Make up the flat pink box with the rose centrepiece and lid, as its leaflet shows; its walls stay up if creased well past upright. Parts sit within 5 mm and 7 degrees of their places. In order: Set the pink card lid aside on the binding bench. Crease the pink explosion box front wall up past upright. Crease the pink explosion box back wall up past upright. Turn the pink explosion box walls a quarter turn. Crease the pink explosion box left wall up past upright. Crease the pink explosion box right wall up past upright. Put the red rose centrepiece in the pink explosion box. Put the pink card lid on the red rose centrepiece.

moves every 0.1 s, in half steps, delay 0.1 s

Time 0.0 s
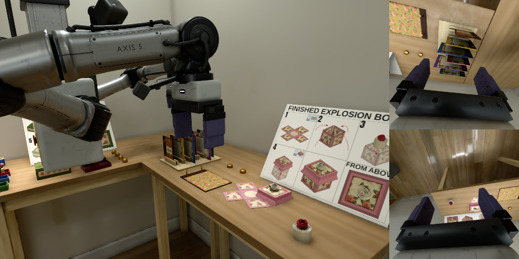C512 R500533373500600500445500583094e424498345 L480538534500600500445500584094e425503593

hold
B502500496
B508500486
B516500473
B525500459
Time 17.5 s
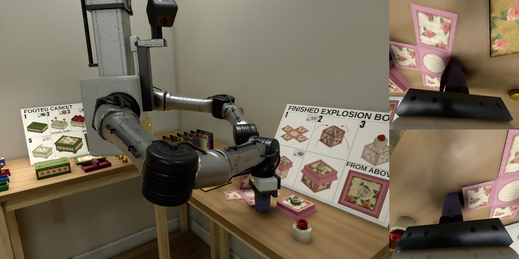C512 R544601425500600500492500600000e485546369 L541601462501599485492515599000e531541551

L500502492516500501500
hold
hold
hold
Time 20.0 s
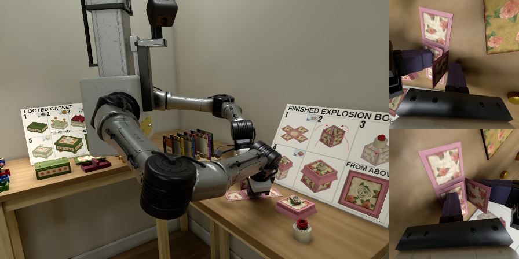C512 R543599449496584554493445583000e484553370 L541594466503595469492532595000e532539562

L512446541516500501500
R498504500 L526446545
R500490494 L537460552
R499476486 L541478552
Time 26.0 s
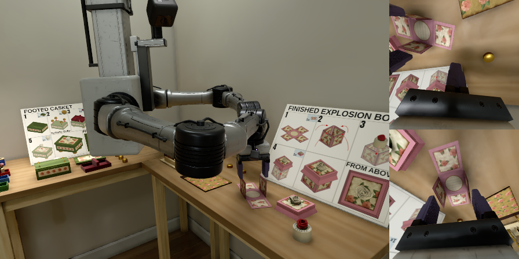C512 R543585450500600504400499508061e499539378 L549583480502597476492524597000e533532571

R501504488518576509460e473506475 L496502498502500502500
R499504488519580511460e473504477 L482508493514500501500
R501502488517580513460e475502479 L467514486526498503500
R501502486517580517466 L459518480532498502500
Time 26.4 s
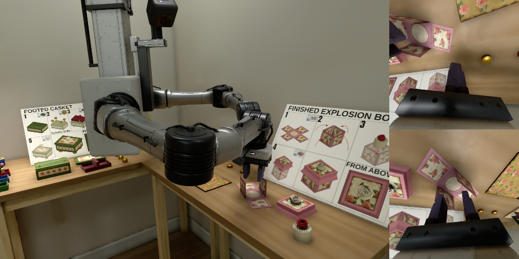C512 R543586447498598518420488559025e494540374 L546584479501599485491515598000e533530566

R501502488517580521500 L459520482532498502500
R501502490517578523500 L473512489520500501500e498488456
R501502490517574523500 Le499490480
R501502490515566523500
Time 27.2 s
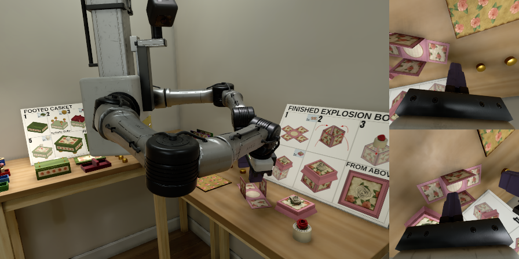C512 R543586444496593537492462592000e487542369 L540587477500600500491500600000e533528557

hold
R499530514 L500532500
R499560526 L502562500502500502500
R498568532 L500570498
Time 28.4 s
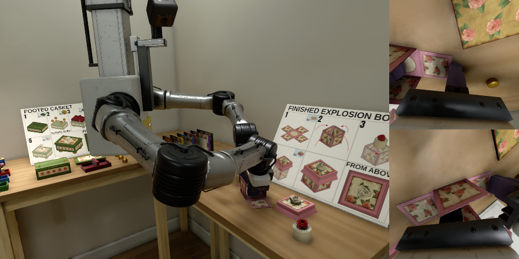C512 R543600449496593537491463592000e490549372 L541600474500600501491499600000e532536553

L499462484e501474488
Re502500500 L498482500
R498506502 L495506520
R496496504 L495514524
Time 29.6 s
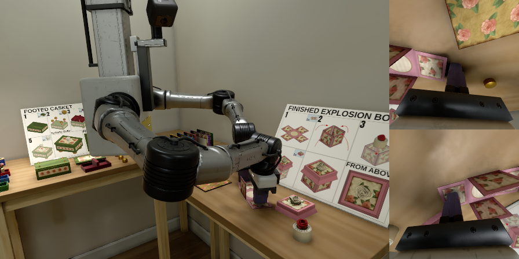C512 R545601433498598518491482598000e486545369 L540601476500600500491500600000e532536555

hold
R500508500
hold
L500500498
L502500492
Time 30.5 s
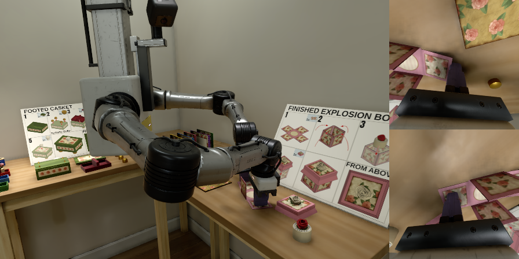C512 R545601433498599517491483598000e486545369 L541599472501600490491510599000e532537557

L502464464460500496500
L504468454460500496500
L503478450460500496500
L504490454460500496500e497528514
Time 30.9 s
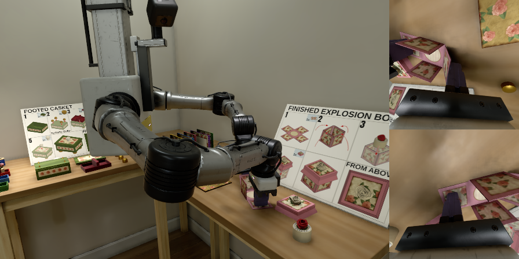C512 R545601433498599517491483598000e487545369 L542592464503593463492537593000e532541562

L504500456462500496500
L504510454474500497500
L504518456488498499500
L502524462
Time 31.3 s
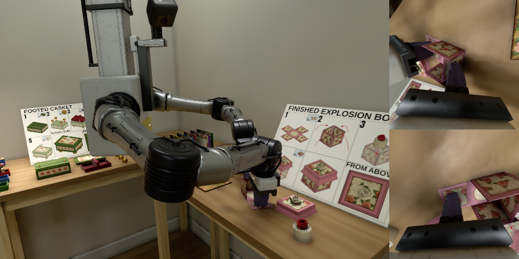C512 R545601433498599517491483598000e486545369 L543593456505584447492553584000e531546562

R498506504 L501530474498500500500
R498496504 L501528484
R498486498498500500500 L500524492
R502488464484500499500
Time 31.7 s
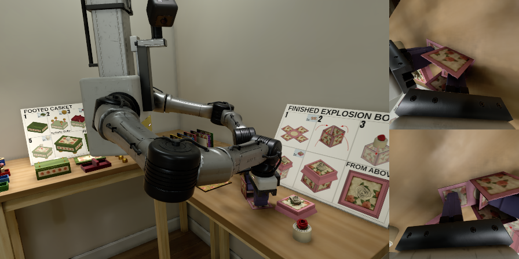C512 R545600433498599517491483598000e487544369 L543599450505584446492555583000e530551556

R508496431470500498500e494480492
R505510444474500497500e498486496 L500502500
R501518482486500499500
R497518510
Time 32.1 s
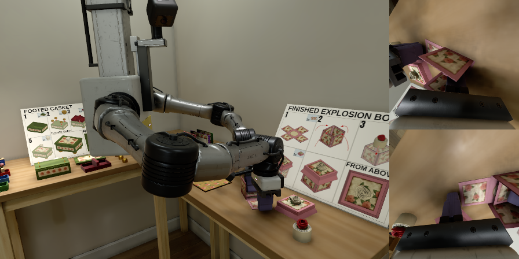C512 R546601423500600501491499600000e486542368 L543599450505584446492555583000e530551556

R497506522498500500500
R497490522
R499476518
R499464520
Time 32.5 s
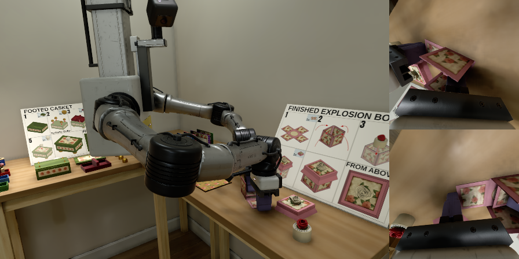C512 R545599426500600499491501600000e488542369 L543599451505584446492554584000e530551556

R499464516 L500502498
R500482502 L498490504
R501506484 L497476512
R501524476 L497468528e508472530
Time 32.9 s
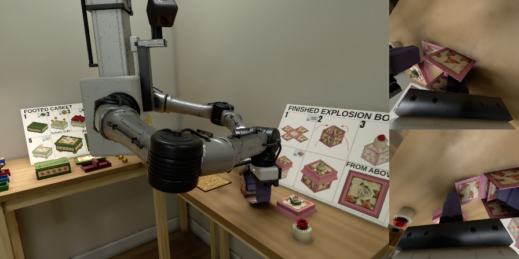C512 R546596426500600500491500600000e487541369 L543597452505584446492554584000e530550557

R501530484 L496468538e506474542
R500528496 L498474542504500500500
R500520504 L496480538510500501500
R500512504 L496494534520500501500
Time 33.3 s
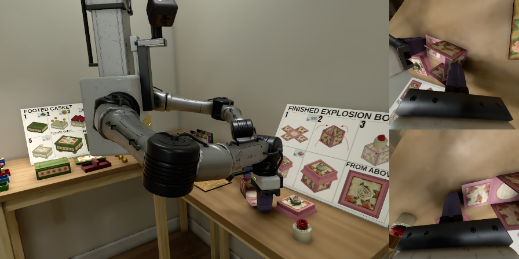C512 R546601424500600500491500600000e487542369 L542592460505585448492552585000e532545564

L498510530528500503500
L499532516534500504500
L500542502538500504500
L499544490540500504500
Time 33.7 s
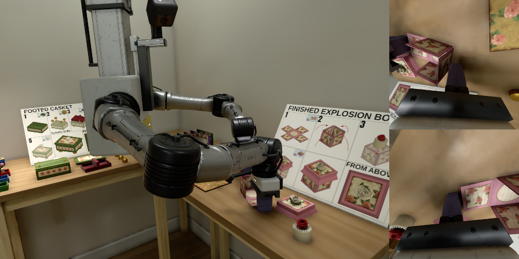C512 R546601424500600500491500600000e487543369 L542597463503595469491531595000e532541558

L501536486538500504500
L501522486532500502500
L501508488526500503500e491482438
L500502492516500501500e494484460
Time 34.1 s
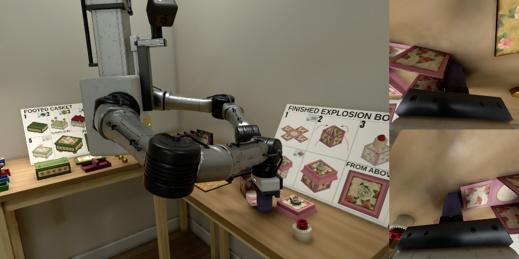C512 R546601424500600500491500600000e487543369 L542601461500600493491507599000e530539544

Le497496486
hold
hold
R500500502 L502502498
R498498506502500500500 L502502496
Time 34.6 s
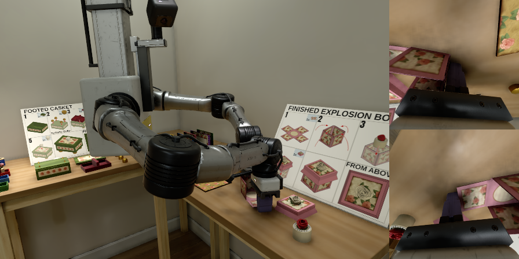C512 R546601424500600500491500600000e487543369 L542601460501600495491505599000e530539542

R499486512516500501500
R499474518530500502500
R499464524538500504500
R498464534538500504500
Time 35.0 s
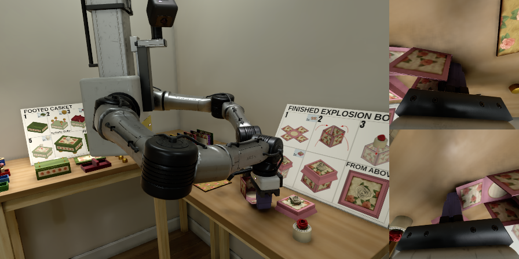C512 R545598427499599513491486599000e484543367 L542601460500600496491504599000e530539541

R496470544540500504500 L500502496
R495480550540500504500
R495490548540500504500e494508498
R496498546536500502500 L500502498498500500500
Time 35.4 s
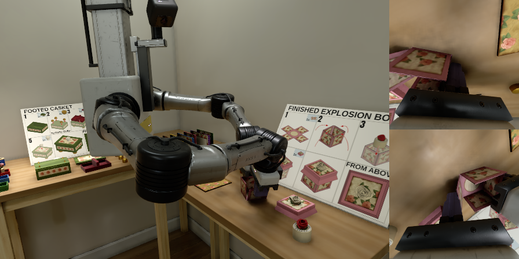C512 R545592436496591541491459591000e482544367 L542601460500600496491505599000e529539541

R496510544524500501500 L500500498490500499500
R494518544512500501500 L500498500480500497500
R496524538 L500498504470500498500
R498528530502500500500 L500494506464500498500
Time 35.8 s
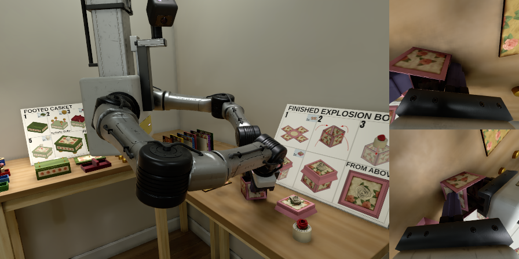C512 R544594444495584553492446584000e483547368 L542601460501599489491511599000e530539544

R499528518 L500492508464500496500
R497526510 L499490512468500496500
R498516504 L497480520484500499500
L497468528502500502500
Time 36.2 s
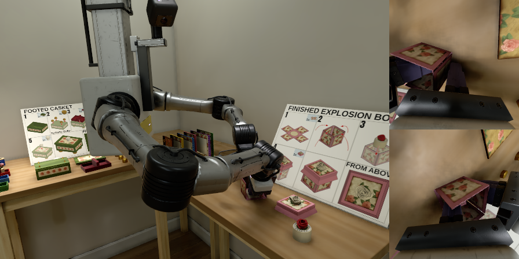C512 R543599448495584554492445583000e485550369 L542599462504593463491537593000e532544560

L496458534518500503500
L496450538524500503500e506442502
L498446536518500501500
R500504500 L500450536
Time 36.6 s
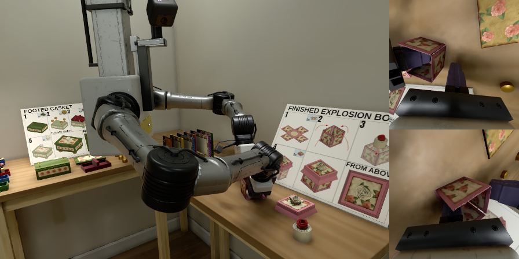C512 R543599448495584554492445583000e485550369 L541592468502596472491528596000e532537561

R500490494 L502466544
R501476486 L501480548
R502466470 L502492532
R504466460
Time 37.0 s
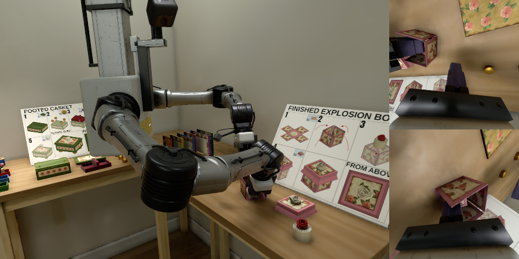C512 R544596447495584554492445583000e484548368 L542584478503597476491525597000e533531570

R504472458496500500500
R504478462492500500500
R504478466484500499500 L500502502
R506474462480500497500
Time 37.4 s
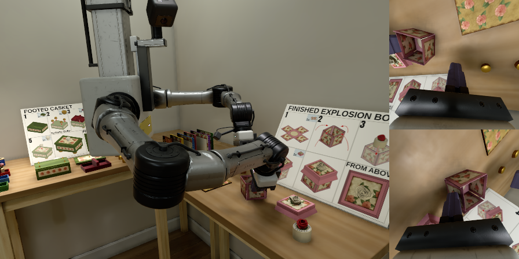C512 R544591439495585552492448585000e481545366 L542584478502597476491525597000e533531570

R511468451478500497500
R521464435476500497540e498470494
R533476406470500498540e500470496
R544494380464500498540e502474498
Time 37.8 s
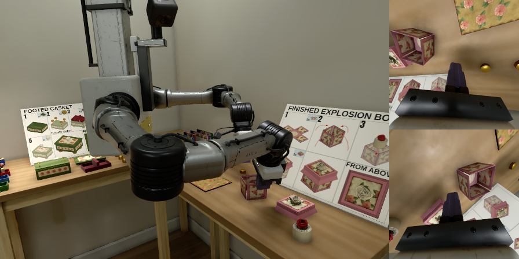C512 R547584427497593536491464593000e481539365 L542584478502597476491524597000e533531570

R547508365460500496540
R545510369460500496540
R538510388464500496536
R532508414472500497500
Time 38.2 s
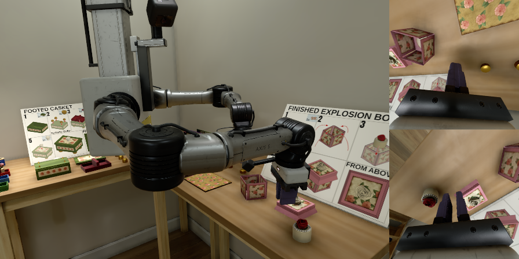C512 R557585400499600510491490599022e482536365 L542584478502597476491524597000e533531570

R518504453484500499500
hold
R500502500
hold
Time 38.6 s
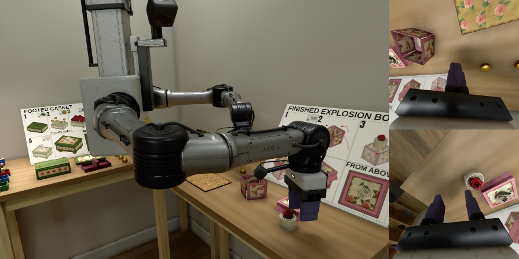C512 R560586392500600500491500600045e482536365 L542584478503597476491524597000e533531570

hold
hold
R493504524
R485506549
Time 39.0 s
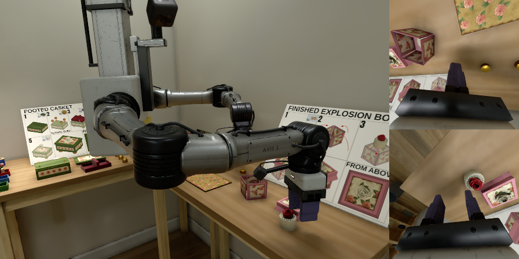C512 R559586393500600500491500600045e482536366 L542584478502597476491524597000e533531570

R479508561
R481510555
R488520533
R495530512500500500487
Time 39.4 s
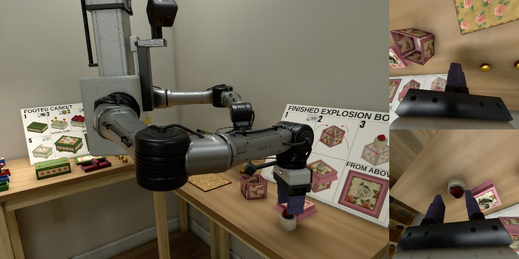C512 R556588404500600500491500600045e483538366 L542584478502597476491524597000e533531570

R498532500
R500524500e500500500
hold
R502502498
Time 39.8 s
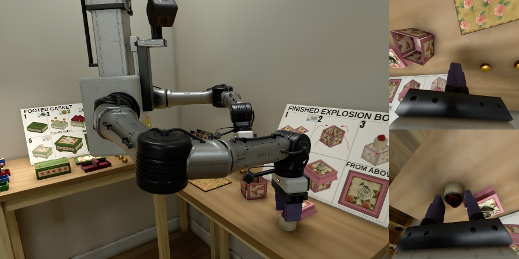C512 R555594404500600500490500600037e483539366 L542584478502597476491524597000e533531570

hold
R500502500500500500492
hold
hold
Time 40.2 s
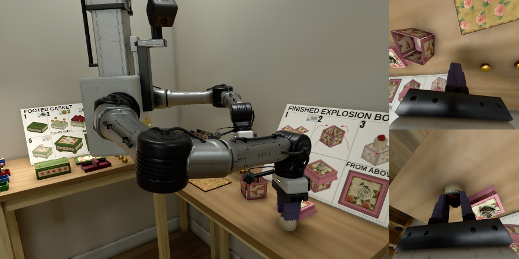C512 R556593404500600500491500600025e483539366 L542584478502597476491524597000e533531570

hold
R500488500
R500466502
R497438512
R492418530
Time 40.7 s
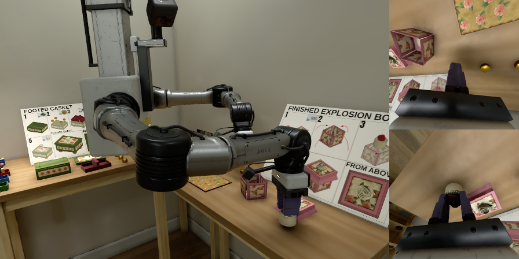C512 R555587405500600500491500600025e483537366 L542584478502597476491524597000e533531570

R485424559
R477454587
R471482606
R470494614e542496528
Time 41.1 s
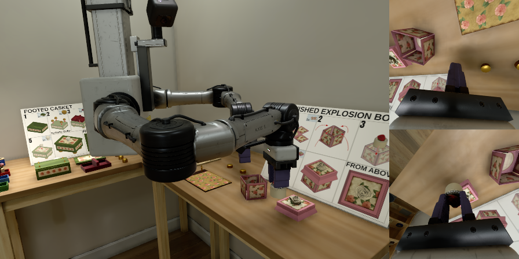C512 R551576421500600500491500600025e488534369 L542584478502597476491524597000e533531570

R470498614
R470498612
R473500600
R478500579
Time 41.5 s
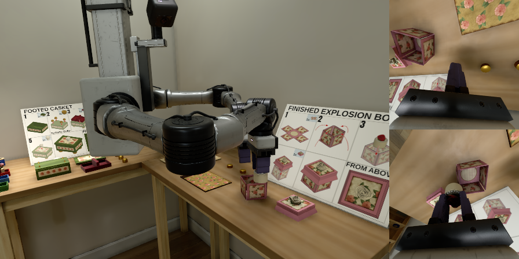C512 R545576443500600499491501600025e498535377 L542584478502597476491524597000e533531570

R487500549
R493500520
hold
hold
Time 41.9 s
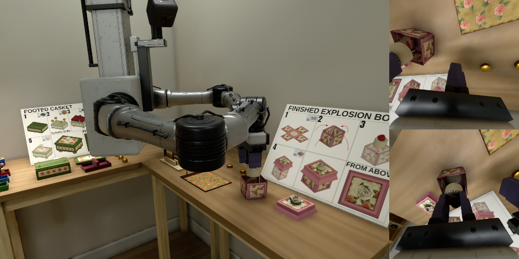C512 R543576450500600500491500600025e501535380 L542584478502597476491524597000e533531570

hold
R502516500
R502534500
R500554500
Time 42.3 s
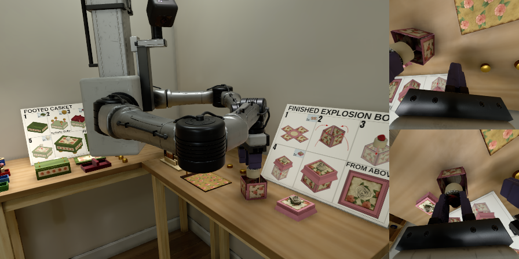C512 R543579449500600500491500600025e501537380 L542584478502597476491524597000e533531570

R500564500e496522498
R500562500
R500548500
R500530500
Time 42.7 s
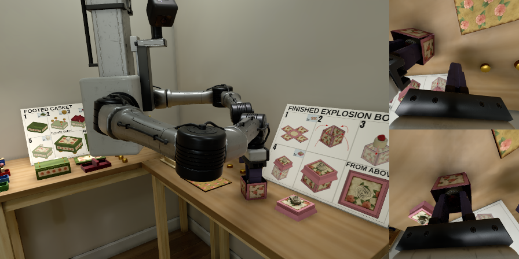C512 R543591450500600500491500600025e501541380 L542584478502597476491524597000e533531570

R500516500500500500507
R500506500
hold
hold
